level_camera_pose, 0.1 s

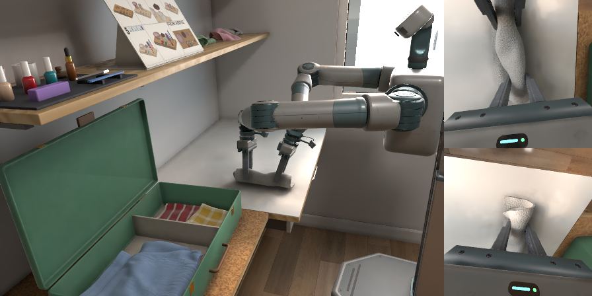R 198 700 1331, -33 94 -4, -38 -18 -91, 37. L 70 703 1379, -4 98 -20, -38 -20 -90, 37. Base. Camera 738, -2 38 93, 100 7 0
R549675583467594496462482409037 L518676595496598480462480410037 B500500500

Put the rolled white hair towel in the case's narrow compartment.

R549674583462592486463471412037 L517675595492595469463469412037
